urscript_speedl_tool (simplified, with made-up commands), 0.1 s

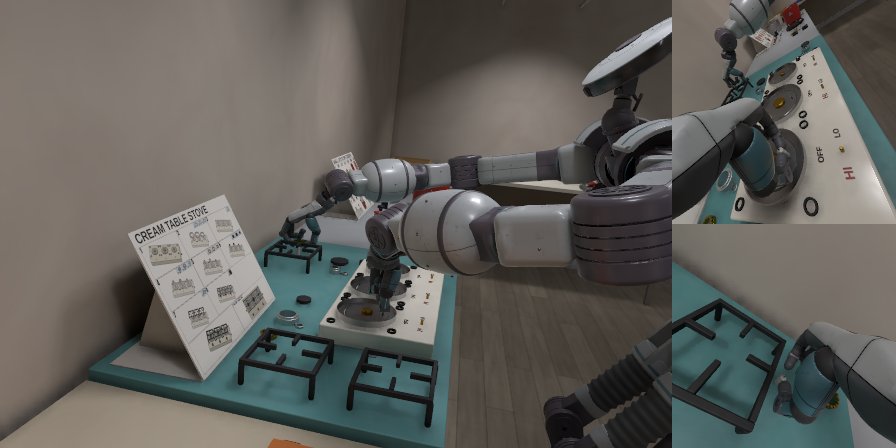R -84 507 1684, 0 100 0, -97 0 24, 11, tips 24 36 133, 26 80 135, 9 54 93. L 140 464 1113, 0 100 3, 10 3 -99, 0, tips 24 -43 132, 27 -69 135, 9 -56 79. Base. Camera 532, 2 24 97, 100 -8 0

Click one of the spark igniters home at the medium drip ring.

right: speedl(in_tool([-0.003, -0.003, 0.029, 0.00, 0.00, 0.00]), a=5)
right: rq_move(231)
right: set_thumb([0.000, 0.000, 0.000])
right: set_index([0.000, 0.000, 0.000])
right: set_middle([0.000, 0.000, 0.000])
left: speedl(in_tool([0.002, 0.001, 0.016, 0.00, 0.00, 0.00]), a=5)
left: rq_move(255)
left: set_thumb([0.000, 0.000, 0.000])
left: set_index([0.000, 0.000, 0.000])
left: set_middle([0.000, 0.000, 0.000])
set_base([0.000, 0.000, 0.00])
